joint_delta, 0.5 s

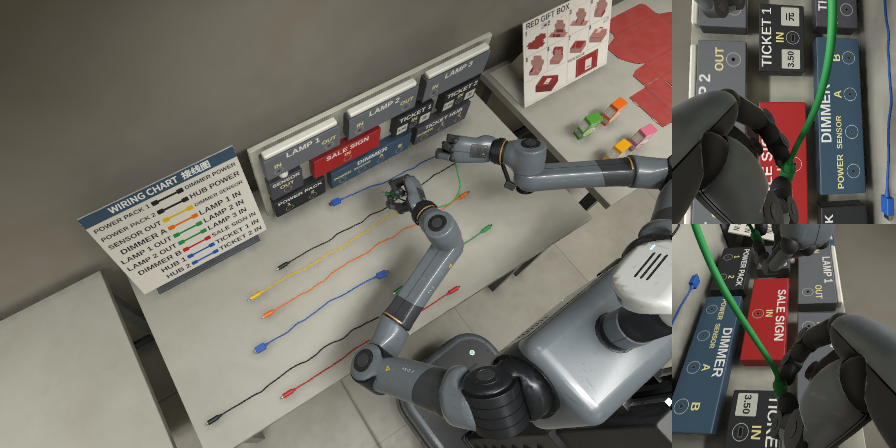R joints 28 78 -47 126 8 -27 17, 604 -183 229, 77 -16 -62, 37 90 23, 0, tips 17 41 108, 25 63 109, 6 45 63, -14 43 56. L joints 35 30 -57 113 -16 -72 15, 596 21 189, 66 40 -63, -64 74 -21, 0, tips 16 -35 108, 25 -56 110, 6 -45 63, -14 -43 56. Torso joints 642. Base. Camera 185 489 1279, 35 -25 -90, -58 -81 0

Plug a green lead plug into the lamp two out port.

R696639364445763676366501t502506497i500493497m500500501r500500500 L653469520392727667358501t504484492i499515490m500500501r500501500 B500500500
